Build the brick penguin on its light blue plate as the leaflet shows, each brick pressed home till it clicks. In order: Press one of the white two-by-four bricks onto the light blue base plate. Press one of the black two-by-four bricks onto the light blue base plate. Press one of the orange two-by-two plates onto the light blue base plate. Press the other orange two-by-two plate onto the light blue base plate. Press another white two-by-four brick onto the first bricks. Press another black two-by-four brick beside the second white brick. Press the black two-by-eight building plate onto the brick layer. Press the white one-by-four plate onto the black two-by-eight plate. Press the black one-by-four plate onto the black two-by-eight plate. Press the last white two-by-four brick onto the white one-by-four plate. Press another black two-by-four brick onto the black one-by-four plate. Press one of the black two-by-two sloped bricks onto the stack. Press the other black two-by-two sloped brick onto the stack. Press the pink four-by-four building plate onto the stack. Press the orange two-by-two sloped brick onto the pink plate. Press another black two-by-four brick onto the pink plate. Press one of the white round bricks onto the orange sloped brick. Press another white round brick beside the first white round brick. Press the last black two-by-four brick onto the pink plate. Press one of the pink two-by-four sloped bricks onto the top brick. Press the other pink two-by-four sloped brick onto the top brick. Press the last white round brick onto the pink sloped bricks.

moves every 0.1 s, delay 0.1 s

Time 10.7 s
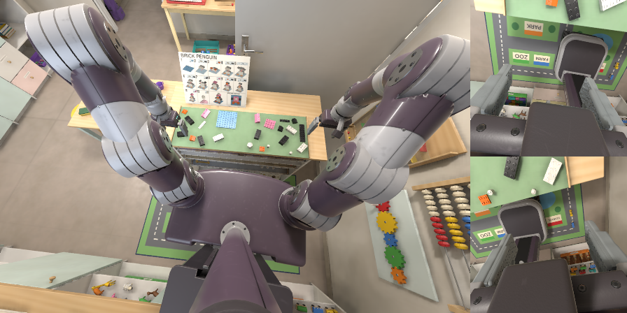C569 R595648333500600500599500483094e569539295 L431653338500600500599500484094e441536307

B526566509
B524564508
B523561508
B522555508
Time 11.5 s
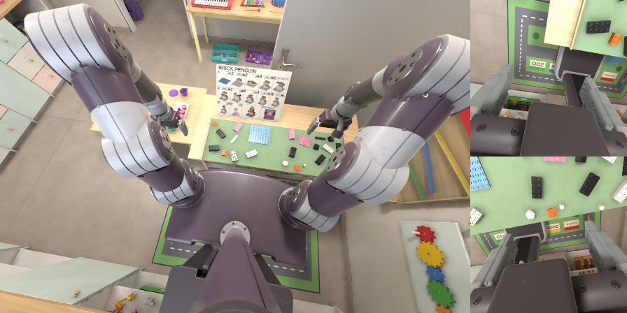C569 R596648333501600500599499483094e572539294 L432653338500600500599500484094e444536305

B506513502
hold
hold
hold
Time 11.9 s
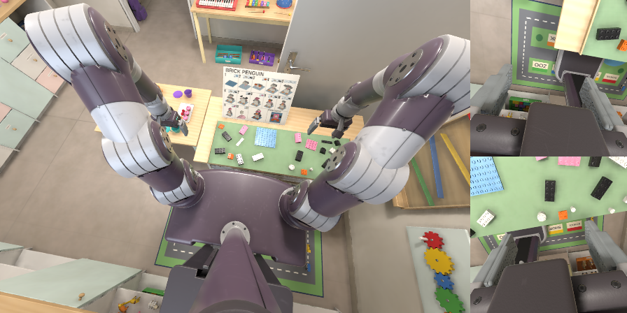C569 R596648333501600500598499483094e573539293 L432653338500600500599500484094e445536305

hold
hold
R506508500500496500460 L494507494
R517518501500491500460 L489513487
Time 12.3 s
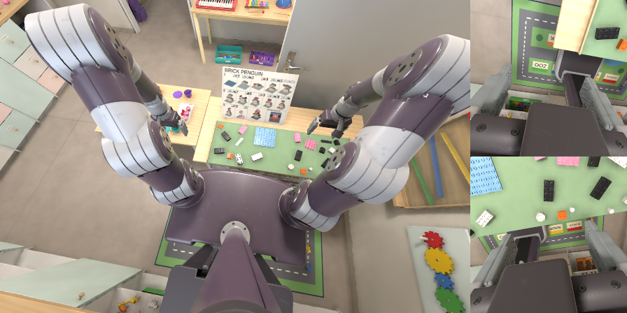C569 R596649333501600500599499485094e574540294 L431654337500600500599500484094e444537305

R531532502500485501460 L481522477
R542542503500479500485 L475529470
R547548503501476500500 L473531468
R548549504501475499500 L475527472500501501500
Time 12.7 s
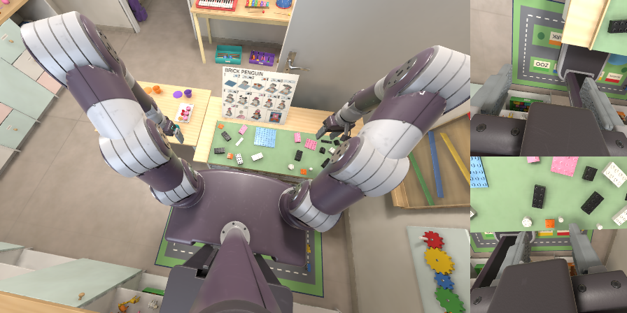C569 R609662334499600499600501508050e586553302 L423663328501600500599499484094e434542307

R549550504501475499500 L481520479
R550550504501475499500 L488513485
R550550504501475498500 L495507492
R549550504501475498500
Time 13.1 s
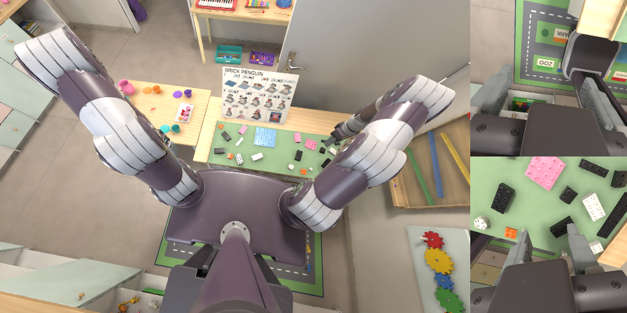C569 R629683336498600499591502542050e602574306 L416670321500600500599500483094e428546307

R546546504501476499500
R540540503501480499500
R529529502502488498500
R518519501502495498500
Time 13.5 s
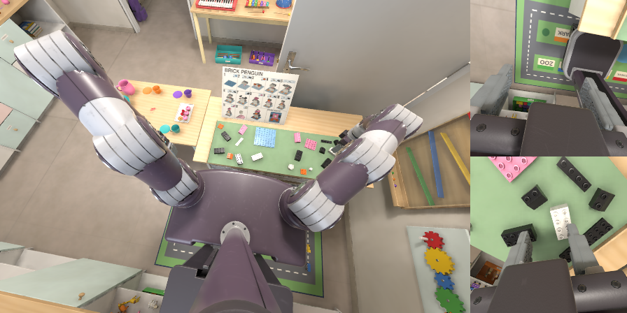C569 R647702337499600499573502568050e610596306 L416670320500600500599500483094e427546307

R509509501
hold
R500501500500500499500
R500500499
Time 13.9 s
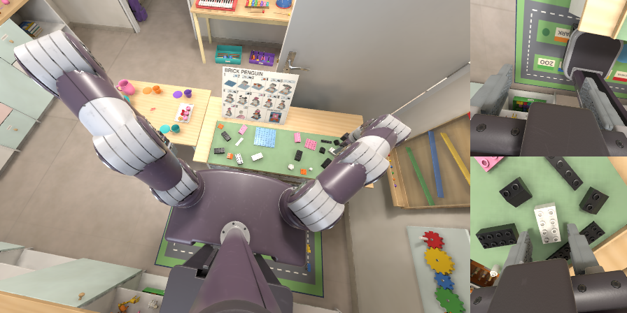C569 R650704338500600500572500569050e611600305 L416670320500600500599500483094e427546307

hold
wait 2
L499501499
L498502498
hold
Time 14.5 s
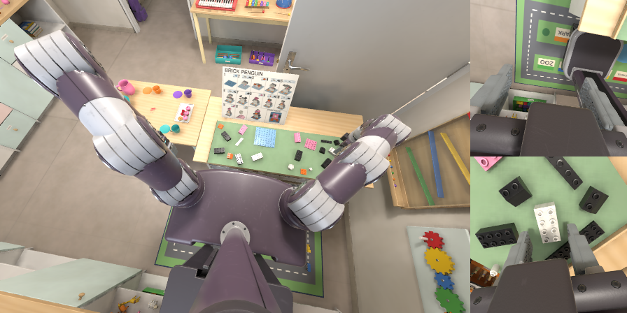C569 R650704338500600500572500569050e611600305 L416670320500600500599500483094e427546307

hold
hold
R500510499
R500519498
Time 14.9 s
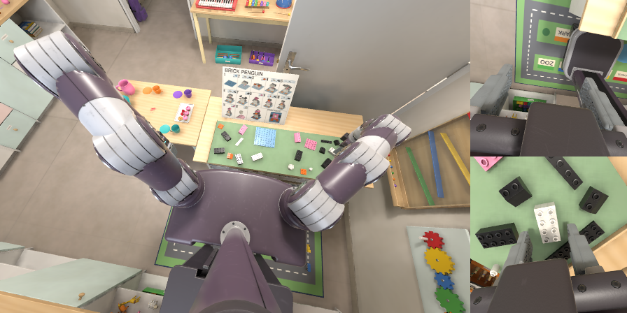C569 R650705338500600500572500569050e611601305 L416670320500600500599500483094e427546307

R500523497500499500500
R500521498
R500516499
R500509499
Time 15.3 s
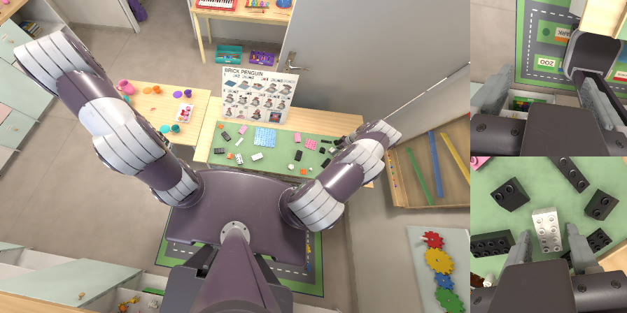C569 R650713337500600500572501570050e611609305 L415670320500600500599500483094e427546307

R500504499
hold
hold
R499500500500500500460
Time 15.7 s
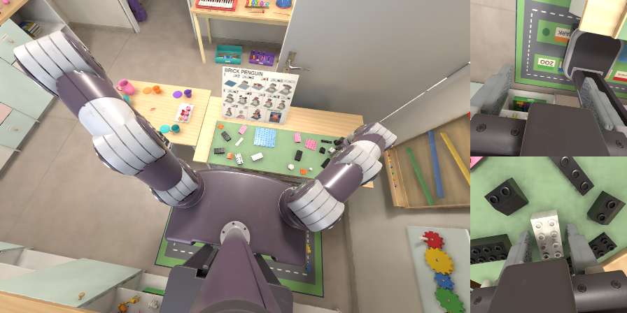C569 R650714337500600500572500570050e611610305 L416670320500600500599500483094e427546307

R499500500500500500460
R500500499500500500460
R500501499500500500490
R500501499501500500490
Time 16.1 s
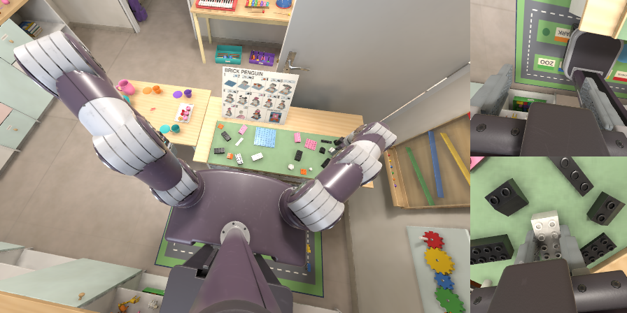C569 R651714337500600500572500570031e611610305 L416670320500600500599500483094e427546307

R499500499501500500490
hold
hold
hold
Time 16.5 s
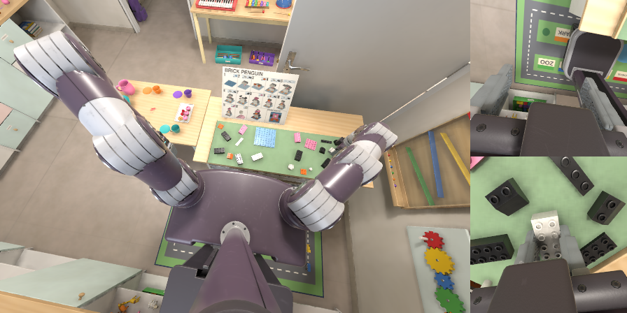C569 R650714337500600500572500570031e611610305 L416670320500600500599500483094e427546307

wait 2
R497491500500498499500
R491482502500496499500
R474478506499494500500
R456481511499492501500
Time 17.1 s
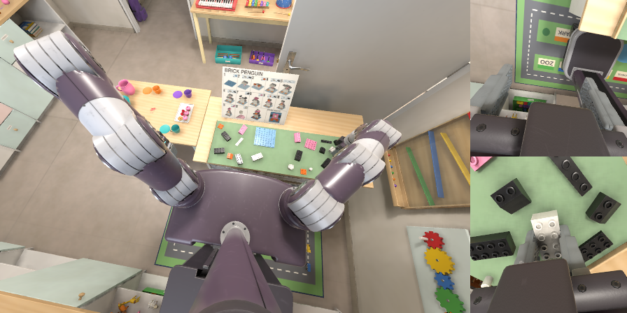C569 R648710338501600501569499573031e609601307 L415670320500600500599500483094e427546307

R444489514500490501500 L499501500
R438496515500489501500
R436500515500489501500
R436501516500489501500
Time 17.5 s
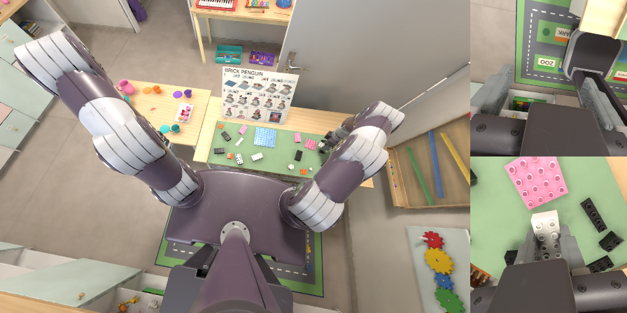C569 R625706344501600500558499582030e598591315 L416670320500600500599500483094e427546307

R436501516500489501500
R436501516500489501500
R437501516500489501500
R437501516500490501500
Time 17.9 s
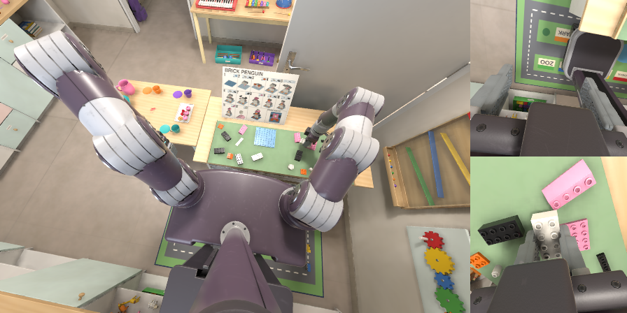C569 R599706352501600500544499590030e582587323 L416670320500600500599500483094e427546307

R437501515500490501500
R437501516500489501500
R438501516500489501500
R439501516500489501500
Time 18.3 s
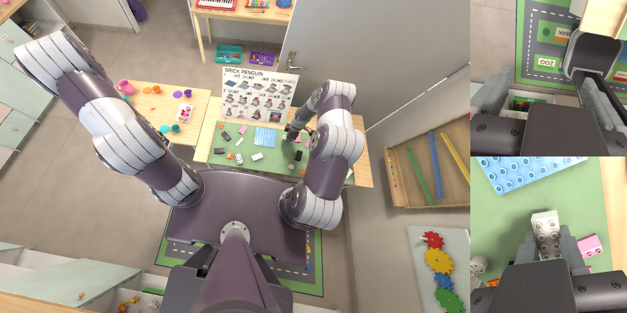C569 R570706359501600500529500596030e564587328 L416670320500600500599500483094e428546307

R444502515500490501500
R451504512500492501500
R466506509501495501500
R480508504
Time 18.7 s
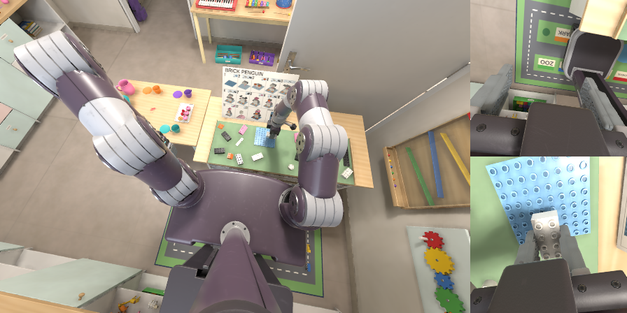C569 R551707365501600500517500598030e551590330 L416670320500600500599500483094e428546307

R491506502
hold
hold
hold
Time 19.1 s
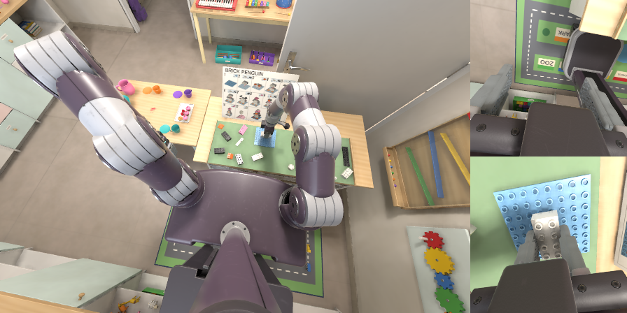C569 R548708366500600500517500599030e549591330 L416670320500600500599500483094e428546307

hold
hold
R501501498
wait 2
R501501499
hold
R501502499
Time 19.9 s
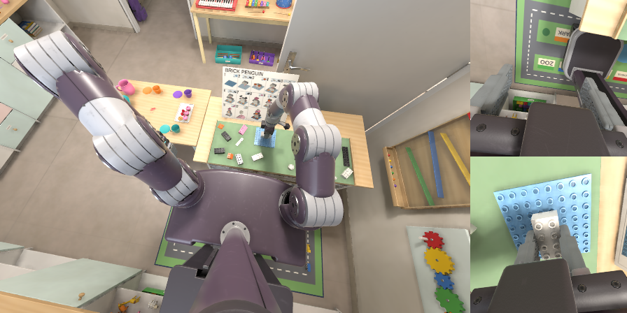C569 R548708365500600500517500599030e549591330 L416670320500600500599500483094e428546307

R501506499
R501510499500501500500
R500511499
R499510499
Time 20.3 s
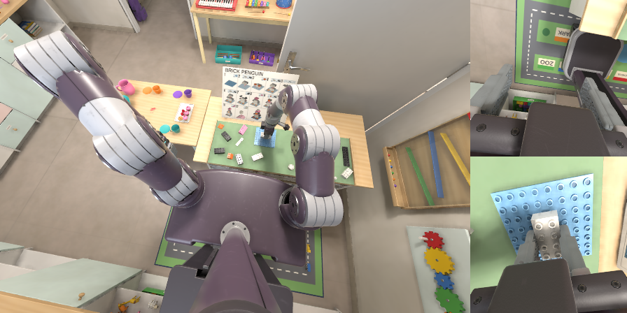C569 R548712365500600500518500598031e549594331 L416670320500600500599500483094e428546307

R500506499
R501504498
R502503499
hold
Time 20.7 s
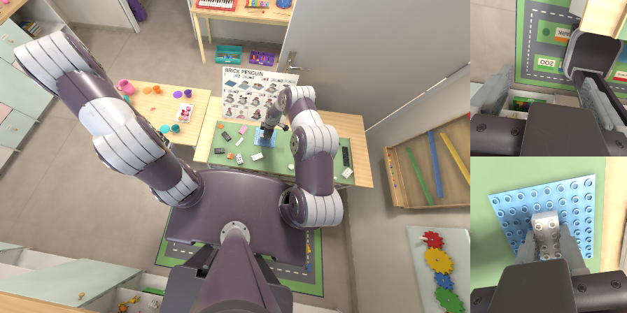C569 R549712366500600500518500598031e549595331 L416670320500600500599500483094e428546307

R502502500
R501502501
R500502499
R499502498
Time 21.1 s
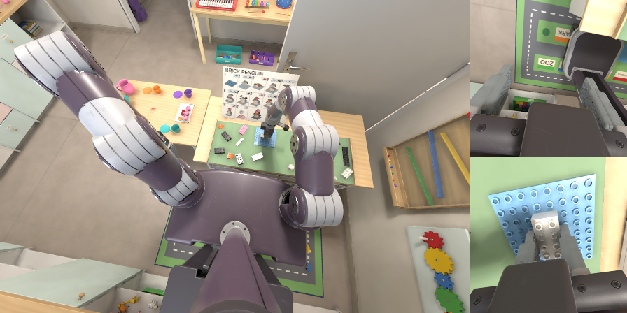C569 R548712366500600500518500598031e549595331 L416670320500600500599500483094e428546307

R500506497500500500500
R501510497
R501515496499500500500
R501517495498500500500
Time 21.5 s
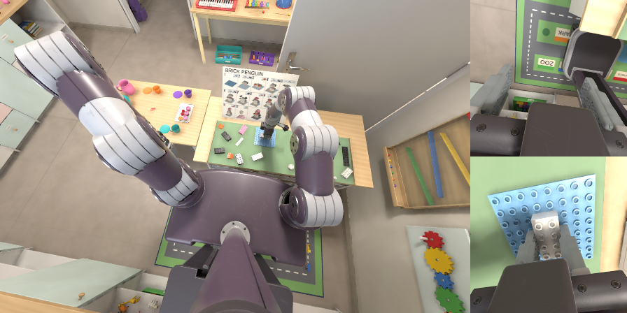C569 R549713367500600500518500598031e549596332 L416670321500600500599500483094e428546308

R501516495
R501515495
R501509497499500500500
R501504498500500500500
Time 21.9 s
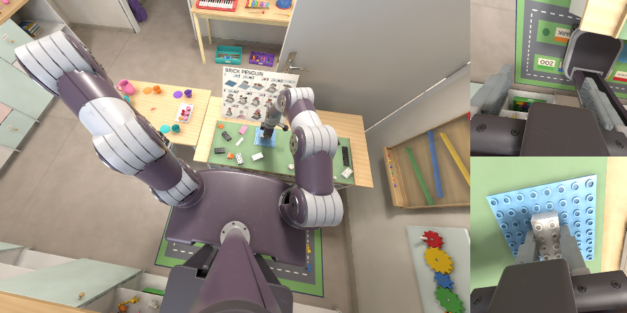C569 R549713367501600500518500598031e549597332 L416671321500600500599500483094e428546308

R501503498
hold
hold
R501500499
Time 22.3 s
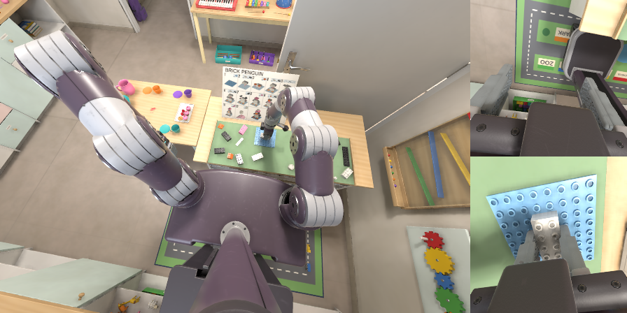C569 R549713366501600500518500598030e549596331 L416670320500600500599500483094e428546307

hold
hold
hold
R500501499500500500511
R500501499
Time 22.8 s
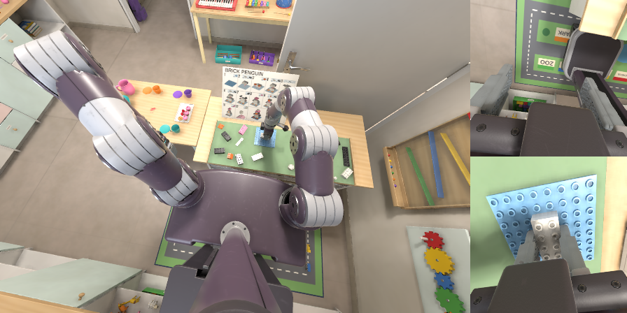C569 R548713366501600500518500598030e549596331 L416670320500600500599500483094e428546307

hold
hold
hold
hold
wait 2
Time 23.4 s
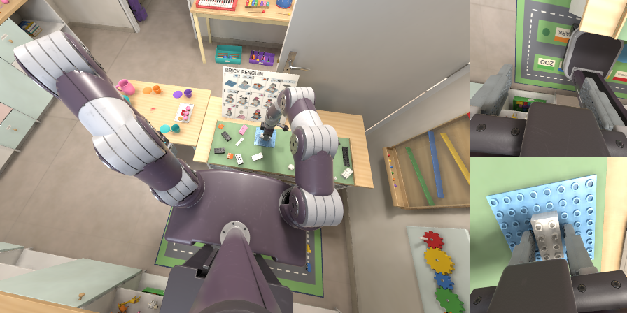C569 R548713366501600500518500598041e549596331 L416670320500600500599500483094e428546307

R501500499
R501493499
R499485498500501501500
R484482492500510501500
R466484486500522500540
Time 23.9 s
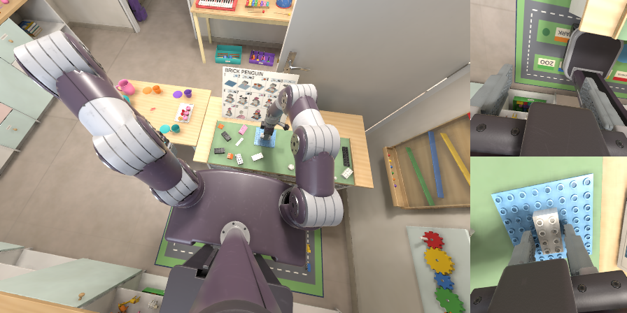C569 R546708365500600500523500597041e547591330 L416670320500600500599500483094e427546307

R451490481500529499500
R445496479500531500500
R443499478500532500500
R443500478500532501500
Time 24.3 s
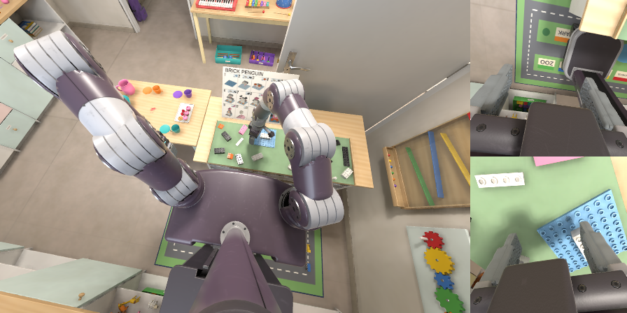C569 R522705356501600501566499575081e532586326 L416670320500600500599500483094e428546307

R443500479500532501500
R444500478499532501500
R443499478499532501500
R443500479500531501500
